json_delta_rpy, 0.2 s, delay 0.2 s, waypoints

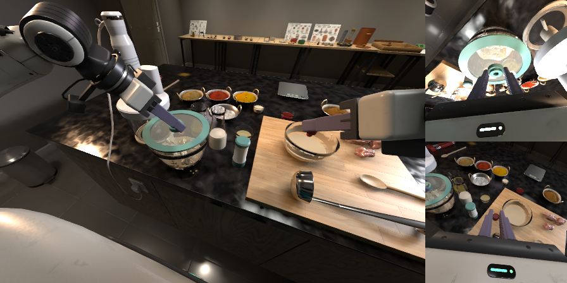R 445 -93 223, 68 31 -67, 42 -91 1, 18. L 428 246 156, 47 -26 -84, 48 87 0, 45. Base. Head 20 44. Camera 147 28 406, 68 25 -69, 34 -94 0

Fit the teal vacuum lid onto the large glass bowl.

{"right": {"position": {"x": -0.1, "y": -0.2, "z": 0.0}, "grip": 0.00}, "left": {"position": {"x": 4.0, "y": 2.1, "z": -8.2}, "rotation": {"roll": -0.1, "pitch": -0.3, "yaw": -0.6}, "grip": 0.27}, "head": {"pan": -0.5, "tilt": 0.0}}
